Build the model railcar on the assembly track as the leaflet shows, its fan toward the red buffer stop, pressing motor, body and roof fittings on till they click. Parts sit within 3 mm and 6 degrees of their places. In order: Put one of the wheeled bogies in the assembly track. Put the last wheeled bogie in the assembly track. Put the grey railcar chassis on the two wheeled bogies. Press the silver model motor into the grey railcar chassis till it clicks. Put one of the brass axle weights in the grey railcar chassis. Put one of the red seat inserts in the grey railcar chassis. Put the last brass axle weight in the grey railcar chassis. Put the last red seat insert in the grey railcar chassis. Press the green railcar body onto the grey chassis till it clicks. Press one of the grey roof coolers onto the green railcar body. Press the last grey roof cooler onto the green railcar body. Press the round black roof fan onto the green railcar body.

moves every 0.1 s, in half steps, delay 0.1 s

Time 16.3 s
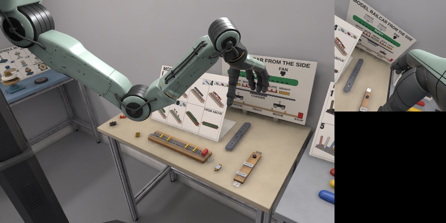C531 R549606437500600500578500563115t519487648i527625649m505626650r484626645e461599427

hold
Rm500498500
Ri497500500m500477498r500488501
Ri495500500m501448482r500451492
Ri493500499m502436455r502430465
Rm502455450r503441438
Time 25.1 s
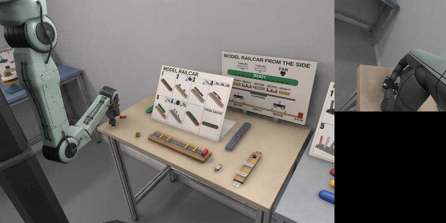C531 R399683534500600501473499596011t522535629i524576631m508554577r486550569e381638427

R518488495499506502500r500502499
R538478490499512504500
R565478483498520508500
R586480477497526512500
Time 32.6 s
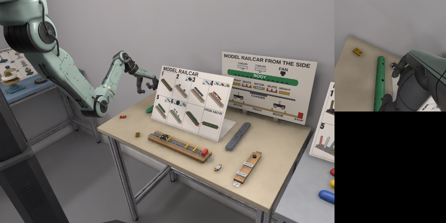C531 R453663578504599489593501537029t522523629i522590630m508552589r487548580e401626489

R573542535504528499500
R584540528504530499500
R595534517506530500500
R602528508510530501500
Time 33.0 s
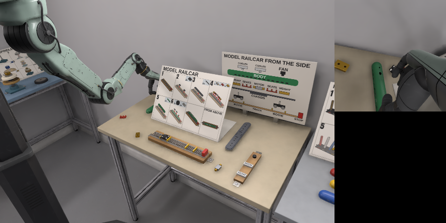C531 R470672585501600491599500515029t522523629i522590630m508552589r487548580e409617501

R599522497512528501500
R590518490513524499500
R570516489509518498500
R549514489507512498500
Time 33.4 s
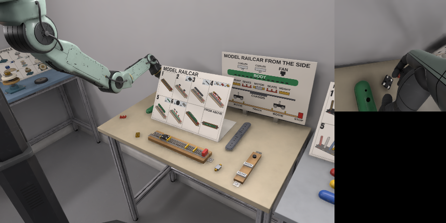C531 R489676585499600498600501497029t522523629i522590630m508552589r487548580e420608507

R529512492
R512506495502502499500
hold
hold
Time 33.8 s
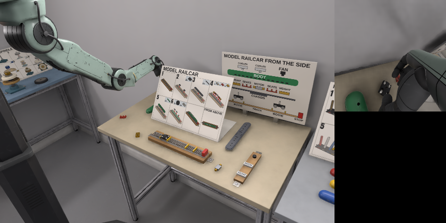C531 R492677584500600500600500494029t522523629i522590630m508552589r487548580e421607507

R505516497500502500500
R510530494
R508534494
R504530499
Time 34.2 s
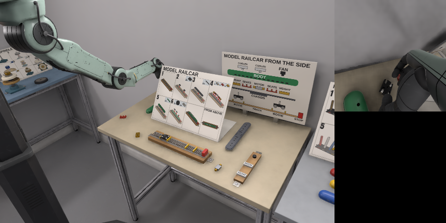C531 R494683583500600500600500493029t522523629i522590630m508552589r487548580e423606508

R502522501
R500516500
hold
hold
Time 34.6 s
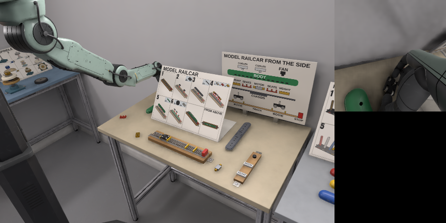C531 R494686583500600500600500493029t522523629i522590630m508552589r487548580e424604509

hold
Rt500501500i500498500
Rt500504500i500495500
Rt500504500
Rt500505500i500495500
Rt500504500i500495500
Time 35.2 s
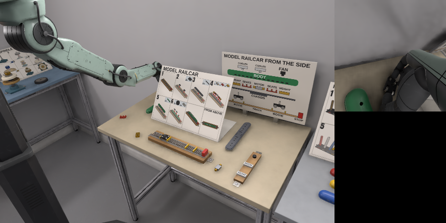C531 R494686583500600500600500493023t522526629i522585630m508552589r487548580e424604509

Ri500495500
Rt500498500i500499500
Rt500501499i500498499m500500499r500500499
Rt501503498i501497498m500500496r500500496
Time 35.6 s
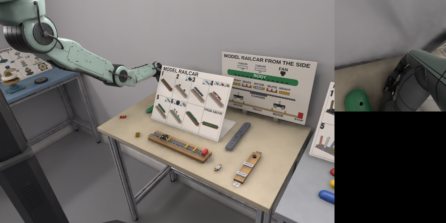C531 R494686583500600500600500493021t522527629i523582630m508552589r487548579e424604509

Rt501504499
Rt501504499i501495499m500500496r500500496
Rt500503500m500500496r500500497
R500496500m500500496r500500497
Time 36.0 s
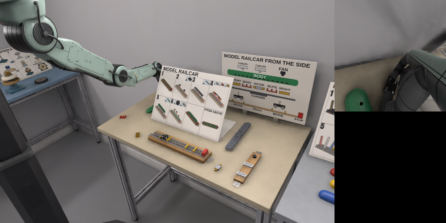C531 R494686583500600500600500493019t523529628i523582630m508553584r487548574e424604509

R500490500m500500496r500501497
R500484500
R499482498m500500496r500501497
hold
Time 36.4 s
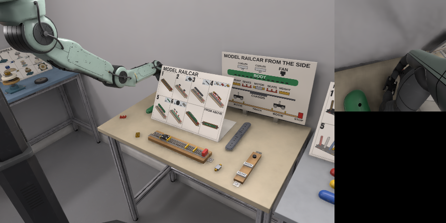C531 R494683583500600500600500493019t523529629i523582631m508553578r487549570e423606508

Rm500501497r500501497
hold
hold
R488482505498494499500m500501499r500502499
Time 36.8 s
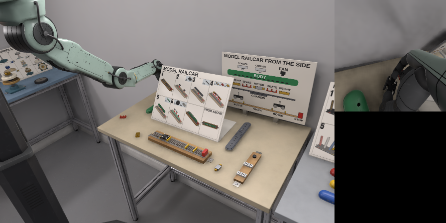C531 R494683583500600500600500493019t523529629i523582631m508554576r487550568e423606508

R473468507498486501500
R456468510496476501500
R443478511494468500500
R435484509494464498500
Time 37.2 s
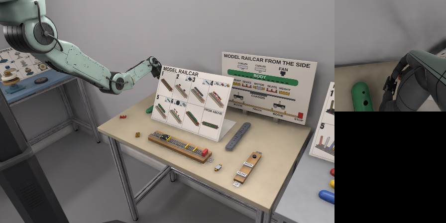C531 R485677585500600497599500510020t523529629i523582631m508554576r486552567e417613503

R434488504496464499500
R434488498496464501500
R434488490496464501500
R433490481496464499500
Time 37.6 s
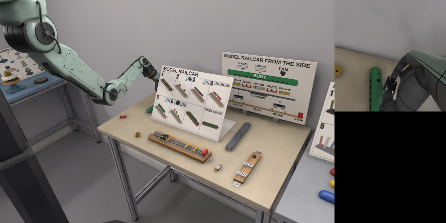C531 R470674585503600494593500537020t523529629i523582631m508554576r486552567e409622494

R433490473496464499500
R436490461498464501500
R441494452499464502500
R447498445499464502500
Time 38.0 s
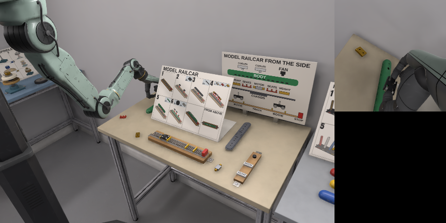C531 R456671577506600494579499561020t523529629i523582631m508554576r486552567e401631480

R452500443499464502500
R457502440501464502500
R461506439501464504500
R465510440501464504500
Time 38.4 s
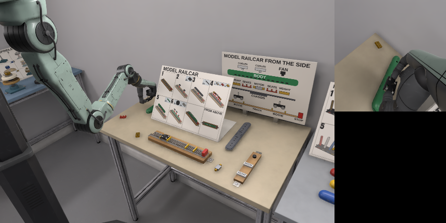C531 R446672564506600496559500581020t523529629i523582631m508554576r486552567e396637463

R471512440501464504500
R473514440501466504500
R473514440501466504500
R473516440501464504500
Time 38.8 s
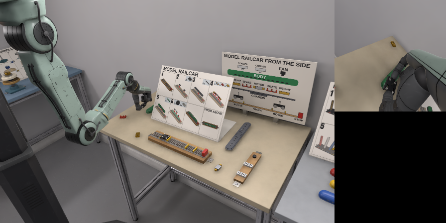C531 R440674551505600499535500594020t523529629i523582631m508554576r486552567e391639449

R475516441501464504500
R477520442498464506500
R479522442498466506500
R481522449501468504500
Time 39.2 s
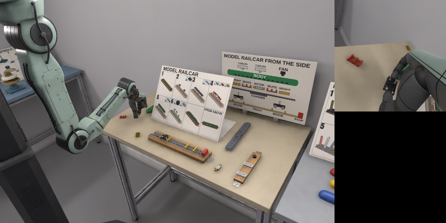C531 R434678538503600500508500600020t523529629i523582631m508554576r486552567e385639440

R483522456499472504500
R487522465497478503500
R492520477499486504500
R497512489499494502500
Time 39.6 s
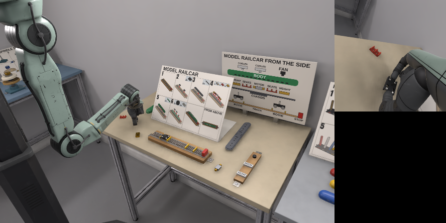C531 R431683530500600501491499600020t523529629i523582631m508554576r486552567e382639437

hold
hold
hold
R500508500
R500514500
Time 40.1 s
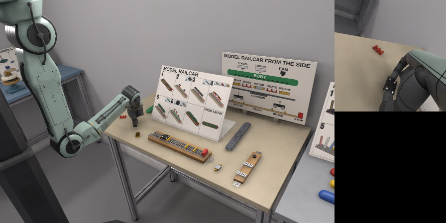C531 R431684529500600500490500600020t523529629i523582631m508554576r486552567e382639437

R500514500
R500510500
hold
hold
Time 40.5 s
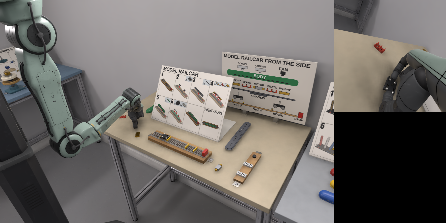C531 R431686530500600500490500600020t523529629i523582631m508554576r486552567e382639436

Ri500496499
R500500500500498500500t500501500i500499500
Rt500499500i500501500
R500500500500500500500
Rt500499500i500501500
Rt500498500
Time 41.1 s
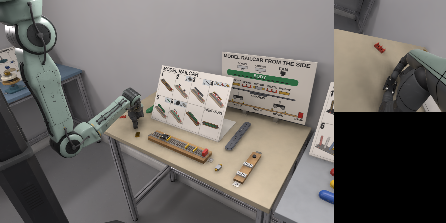C531 R431686530500600500490500599022t523528629i523584631m508554576r486552567e382639437

Rt500496500i500503499
Rt499494500i499507500m500499504r500498503
Rt499497500i499505500m500498508r500497507
R500496500t500502500i500499500m500498509r500497508
R500476500500504500500m500499508r500498507
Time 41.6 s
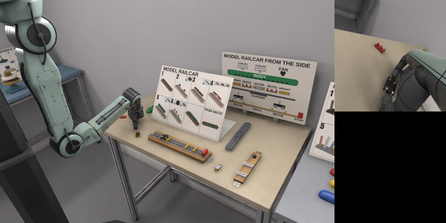C531 R431686529500600500490500599028t522524629i522589631m508552583r487549574e382639437

R500456500500508500500m500500506r500500505
R498454499500518500500r500500504
R498462499500530500500
R499468498500534500500
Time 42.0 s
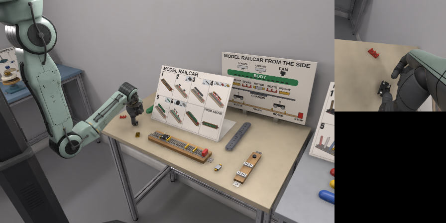C531 R431677529500600500504500600024t522526629i523586630m508552589r487548579e381639435

R500474500500536500500m500500501
R500478500500536500500
R498482499500536500500
R498484499500536500500
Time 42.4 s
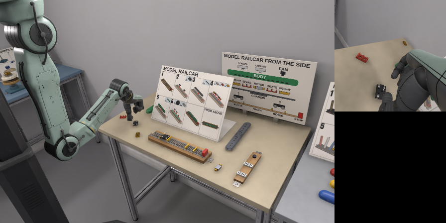C531 R431672529500600500531500595024t522526629i523586630m508552590r487548580e379639431

R498486499500536500500
R498486499500536500500
R498490499500536500500
R498492499500536500500
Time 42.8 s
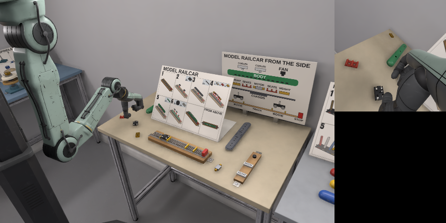C531 R430669529500600500557500583024t522526629i523586630m508552590r487548580e380639429

R496494499498536499500
R496498499498536499500
R498500499500534500500
R498502499500534500500
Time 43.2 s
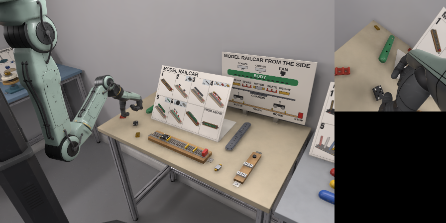C531 R430668529500600500577500564024t522526629i523586630m508552590r487548580e382639429

R498504499500536500500
R498508499500536500500
R498510499498536499500
R496512501498536499500
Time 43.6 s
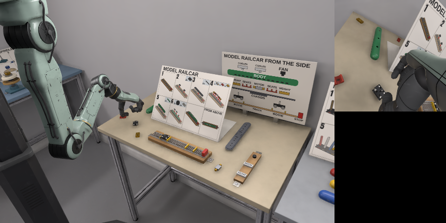C531 R430669528500600500592500540024t522526629i523586630m508552590r487548580e384639433

R496516501498536499500
R498518499500532500500
R498522499500528500500
R498526499500520500500
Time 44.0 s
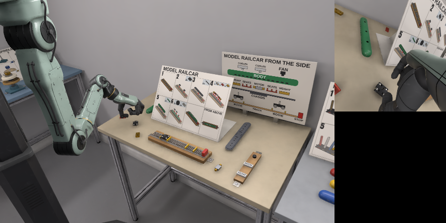C531 R429674528500600500599500516024t522526629i523586630m508552590r487548580e386639437

R500526500498512499500
R500516500499506502500
hold
hold
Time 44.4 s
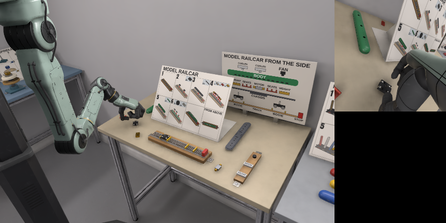C531 R429677528500600500600500510024t522526629i523586630m508552590r487548580e386639438

R506514500
R512528501498500499500
R510534501
R504530501
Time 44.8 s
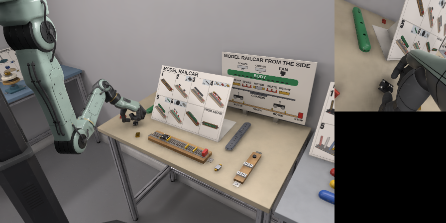C531 R431682529500600499600500510024t522526629i523586630m508552590r487548580e386639438

R500524500
R498516499
R498508499
hold
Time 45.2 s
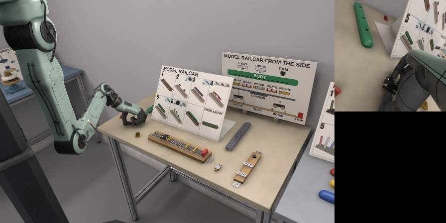C531 R430686529500600499600500510024t522526629i523586630m508552590r487548580e386639438

hold
Rt500502500i500498500
Rt500505500i501495500
hold
Ri501495500
Rt500502499i500495500
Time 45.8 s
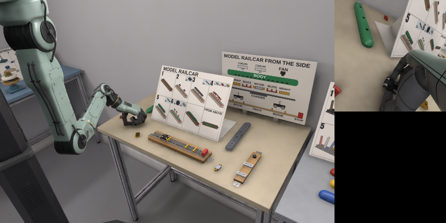C531 R430686529500600499600500510017t523530629i523581630m508552590r487548580e386639438

Ri500495500
Rt500502500i500495500
Rt500503500i501495500
Rt500501499i500499499m500500499
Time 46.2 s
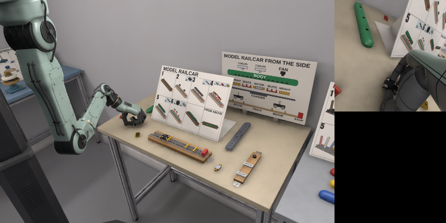C531 R430686529500600499600500510013t522532629i523576631m508552590r487548580e386639438

Rt500503498i500497498m500500497r500500497
Rm500500496r500500496
Rt500504499i501495498m500500496
R500494500m500500496r500500497
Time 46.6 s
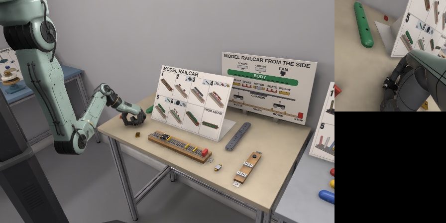C531 R430686529500600499600500510011t523534628i523576630m508552586r487548576e386639438

R500490500m500500496r500500497
R500484500m500500496r500500497
R500482500m500500496r500501497
R500488500m500500496r500501497
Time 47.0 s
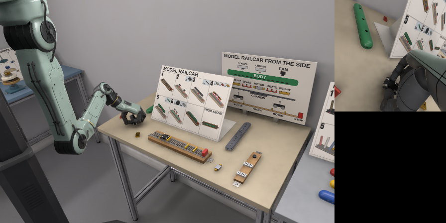C531 R430683529500600500600500510011t523534628i524576630m508552581r487549573e386639438

hold
Rm500501497r500501497
hold
R502498499
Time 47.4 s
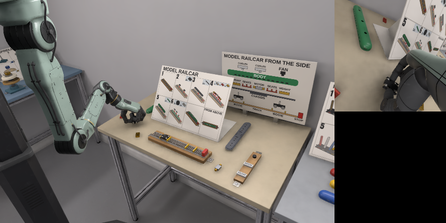C531 R430683529500600499600500510011t523534629i524576630m508553577r487550569e386639438

R515484490500496500500m500501499r500502498
R533470478500490500500
R554468463500484500500
R570470451498480499500
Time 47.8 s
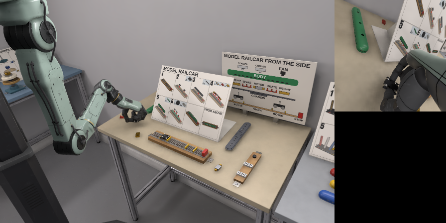C531 R436678526500600499599500515012t523534629i524576630m508554576r487552567e384639435

R573474448499478498500
R571480449499478498500
R566484450499480498500
R566484450499480498500
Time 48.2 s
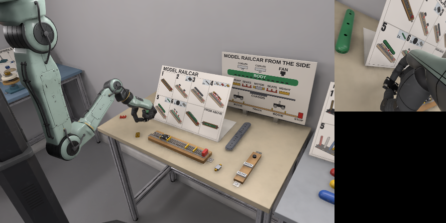C531 R451673514500600498595501532012t523534629i524576630m508554576r487552567e380639431

R564484450499480498500
R563488447499480498500
R561490445497480497500
R560490442497480497500
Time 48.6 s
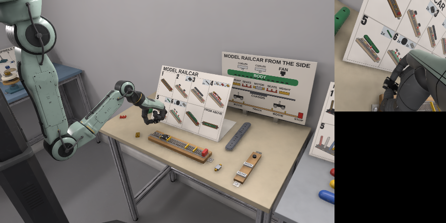C531 R466670503501600497589501546012t523534629i524576630m508554576r487552567e378639434

R559492440499480498500
R557494437499480498500
R557500433498482499500
R558504429500482500500
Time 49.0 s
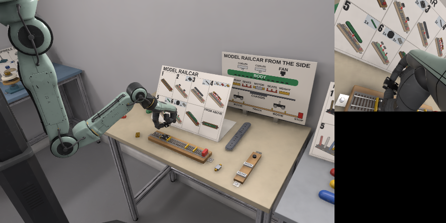C531 R479669489502600497580500560012t523534629i524576630m508554576r487552567e381639439

R561508426500482500500
R564512422500482500500
R566518421501482502500
R560522428501484502500
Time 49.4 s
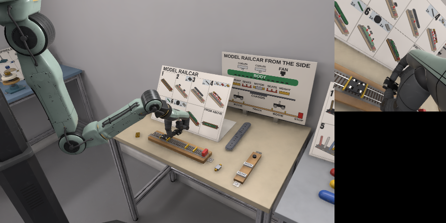C531 R492671472502600499571499570012t523534629i524576630m508554576r487552567e394639442

R548526441501488502500
R530528461499492502500
R516522480
R506510493
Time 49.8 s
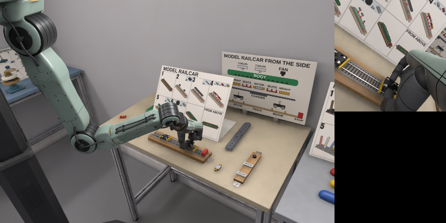C531 R502677461500600500565500576012t523534629i524576630m508554576r487552567e402638440

R501502498500500500500
hold
R500500500
hold
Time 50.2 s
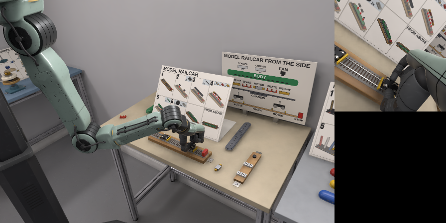C531 R502678461500600500564500576012t523534629i524576630m508554576r487552567e403638440

R499504502
R499506502500498500500
R500508500
R500506500
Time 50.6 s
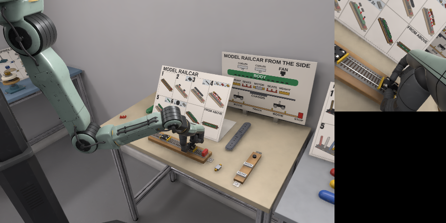C531 R502679461500600500564500577012t523534629i524576630m508554576r487552567e403638440

R500506500
R500506500
R500506500
R500506500
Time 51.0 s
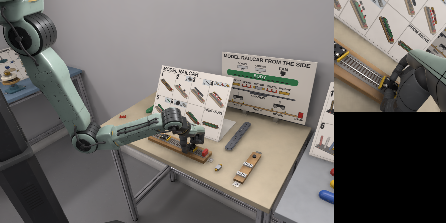C531 R502680461500600500564500577012t523534629i524576630m508554576r487552567e402638440

hold
hold
Ri501496499
R500500500500498500500t500501500i500498500
Rt500499500i499500500
